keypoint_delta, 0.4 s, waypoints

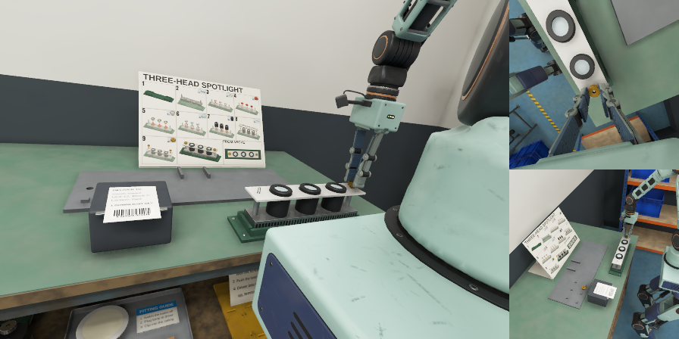R 274 177 565, -1 100 0, -23 0 97, 22. Base. Camera 291, 5 33 94, 99 -15 0

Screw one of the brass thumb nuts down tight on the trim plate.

R500500500474500513525501486 B500500500
